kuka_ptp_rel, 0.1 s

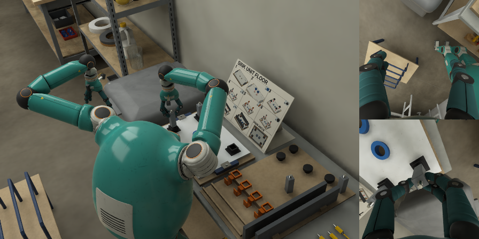R joints 118 13 -83 75 -74 83 141, 397 152 999, 1 -1 -100, -56 83 -1, 17, tips 0 -17 145, 12 19 147, -12 13 145. L joints 101 135 -78 131 -66 93 -71, 221 454 1076, 0 0 -100, 0 -100 0, 126, tips 0 75 145, 12 -74 147, -12 -74 147. Torso joints 471. Base. Camera -737 -761 2158, 61 47 -64, 54 -83 -9

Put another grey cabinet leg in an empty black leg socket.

R: PTP_REL {A1 -0.15, A2 -0.10, A3 -0.14, A4 0.00, A5 -0.13, A6 -0.17, A7 0.03}
R: GRIP(1.2)
